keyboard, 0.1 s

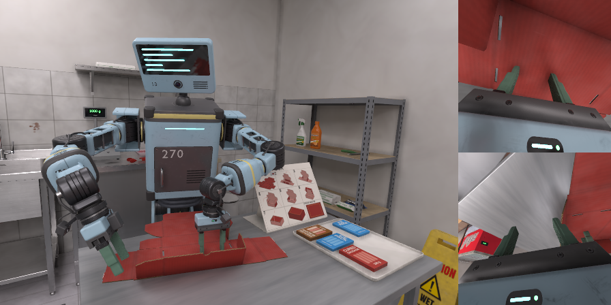R -253 369 586, 44 90 -1, -22 12 97, 71. L -44 465 831, 1 100 -4, -94 0 -34, 60. Base. Camera 480, 0 16 99, 100 -3 0

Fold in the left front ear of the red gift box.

R> d3 f11 w3 L> x1
